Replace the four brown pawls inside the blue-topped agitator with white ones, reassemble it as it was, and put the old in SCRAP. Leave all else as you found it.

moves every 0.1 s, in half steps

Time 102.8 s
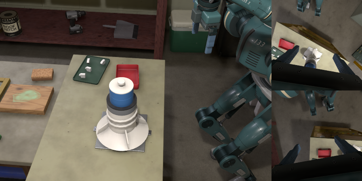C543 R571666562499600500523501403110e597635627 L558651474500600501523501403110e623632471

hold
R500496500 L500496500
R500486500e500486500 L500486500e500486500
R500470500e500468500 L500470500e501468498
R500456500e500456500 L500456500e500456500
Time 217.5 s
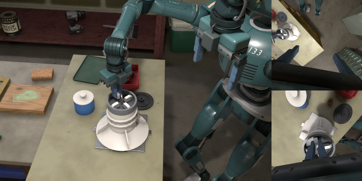C543 R484704464500600500576500565010e507645534 L549620395500600501552501415110e612601414

hold
hold
R500506500
R500512500
R500514500
R500512500
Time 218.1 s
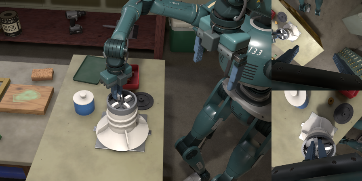C543 R484706463500600500576500566010e507645534 L549620395500600501552501415110e612601414

R500512500
R500512500
R500508500
hold
hold
R499502502500500500512
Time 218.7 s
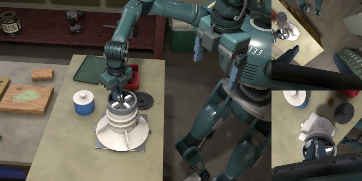C543 R485708463499600500576501566010e507646534 L549620395500600501552501415110e612601414

hold
R500502500
hold
R500490500e504486498
R500472500e506482499
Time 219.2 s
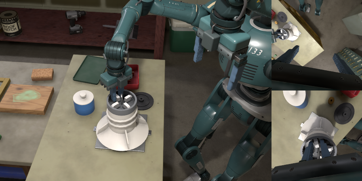C543 R485708464499600500576500566022e507645534 L549620395500600501552501415110e612601414

R507452511500492500518e506478512
R519440527500478500500
R534454554500456500500
R550486579500436500500
R555526586500422500500
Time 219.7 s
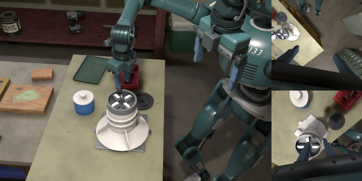C543 R491698474499600500554501584040e508641546 L549620395500600501552501415110e612601414

R550554579501416498500
R541578565501414498500
R536592555500414500500e504540554
R534602554500412500500
R534604554500414500500
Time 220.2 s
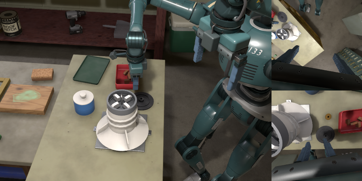C543 R502718491499600500479500598040e509651565 L549620395500600501552501415110e612601414

R532602550500420500500
R530596546502424501500
R523578536502440501500
R513554523500462500500
R506530512500482500500
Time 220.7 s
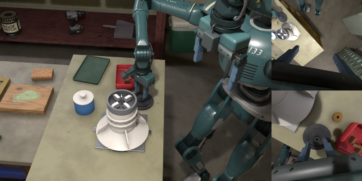C543 R509739501499600500428499570040e511661572 L549620395500600501552501415110e612601414

R502512504
hold
hold
R500500500
R500502500
R500514497e496496492
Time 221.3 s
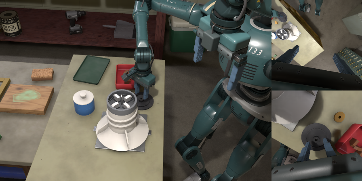C543 R509741502499600500427499568040e511662572 L549620395500600501552501415110e612601414

R500528497
R498534499
R499530502
R500518500
hold
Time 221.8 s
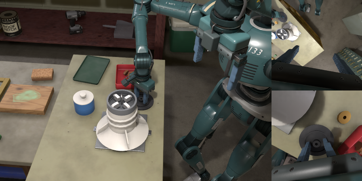C543 R509748501499600500427499568040e510664570 L549620395500600501552501415110e612601414

hold
hold
R500500500500500500460
hold
hold
hold
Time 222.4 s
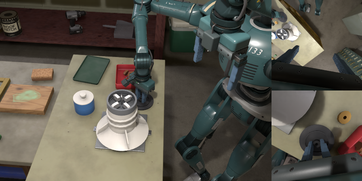C543 R509748501499600500427499568023e510664570 L549620395500600501552501415110e612601414

hold
hold
R500490500
R500474500
R500448500
R500420500
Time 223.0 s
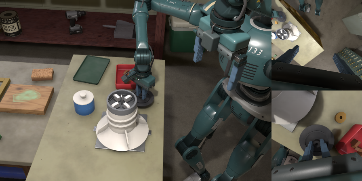C543 R509741501499600500427499568022e510662571 L549620395500600501552501415110e612601414

R498398496
R496386489e509454505
R490386477501500498500
R484388462
R479396448
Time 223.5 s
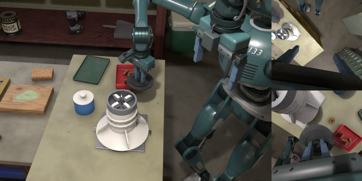C543 R507712496499600500427499568022e512651571 L549620395500600501552501415110e612601414

R472404438
R468412427498500499500
R464420422e491458420
R460434414e494460410
R455450405
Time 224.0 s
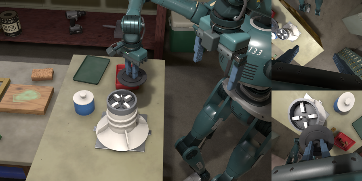C543 R497691476500600500427500568022e509641552 L549620395500600501552500415110e612601414

R455474402
R457498409
R467518432
R481532463
R491530488
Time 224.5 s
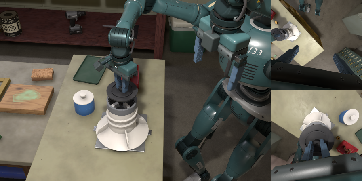C543 R489693458500600501427499568022e509641530 L549620395500600501552501415110e612601414

R496516499
R499504502
hold
hold
R500502500
R500508500
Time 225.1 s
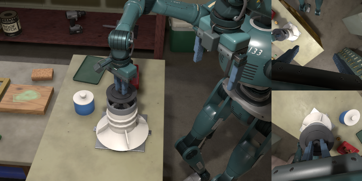C543 R489694458499600500427500568022e508642530 L549620395500600501552501415110e612601414

R500512500
R500512500
R500510500
R500510500
R500512500
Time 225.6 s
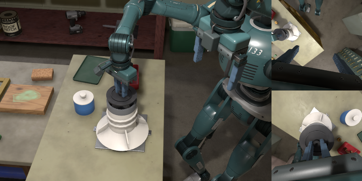C543 R489697458500600500427500568022e508643530 L549620395500600501552501415110e612601414

R500512500
R500512500
R500512500
R500512500
R500512500
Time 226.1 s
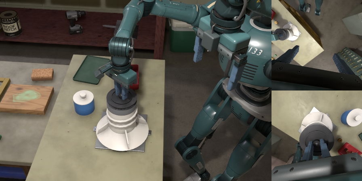C543 R489701458500600500427500568022e508645530 L549620395500600501552501415110e612601414

R500510500
R500510500
R500510500
hold
hold
hold
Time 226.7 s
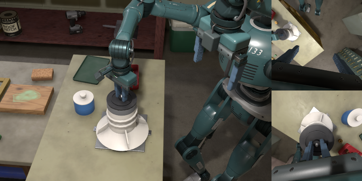C543 R489702458499600500427499568022e507646530 L549620395500600501552501415110e612601414

R500504500498500499518
hold
hold
hold
hold
hold
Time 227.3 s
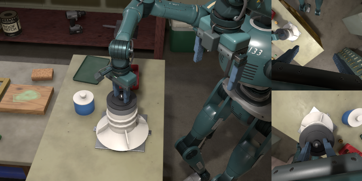C543 R489703458500600500427500568040e507646530 L549620395500600501552501415110e612601414

R500490500
R500472500
R500456513500488500506
R497452536500470500500
R492470562500452500500
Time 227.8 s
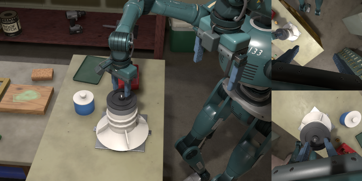C543 R489695461500600500421500561046e508643534 L549620395500600501552501415110e612601414

R490506581500438500500e497506579
R489534590500424500500e497520586
R490546581500416500500e499530577
R491552577500410500500e503534575
R492558579500408500500
